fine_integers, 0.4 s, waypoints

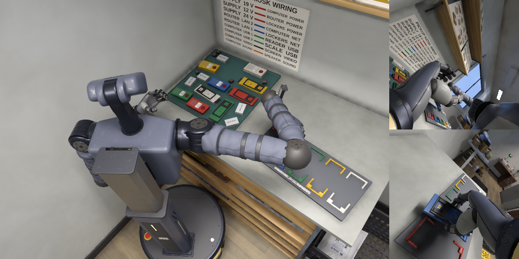R 229 -582 91, 1 -1 -100, -50 -87 0, 52, tips 15 13 125, 23 80 125, 6 80 125, -11 43 56, -22 42 51. L 268 -23 281, -52 -77 38, -85 41 -34, 52, tips 15 -14 124, 21 -80 125, 4 -80 125, -12 -81 122, -27 -83 109. Base. Camera -494 -379 1154, 57 17 -80, 9 -99 -15
22924,-58227,9075,30305,-8089,122,5178,1521,1305,12452,2338,7985,12547,601,7982,12525,-1055,4323,5564,-2202,4167,5066,26805,-2342,28116,3723,-12096,11812,5188,1515,-1351,12413,2098,-8048,12537,402,-8031,12508,-1246,-8083,12163,-2740,-8268,10909,0,0,0

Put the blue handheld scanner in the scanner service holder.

18733,-57929,7279,29433,-11003,-53,3728,1830,4861,11550,2184,6120,12250,523,6123,12024,-1078,4356,5543,-2142,4120,5151,26829,-2336,28112,3730,-12096,11813,5184,1520,-1284,12405,2095,-8041,12505,403,-8022,12481,-1249,-8046,12158,-2797,-8354,10966,-1,0,2
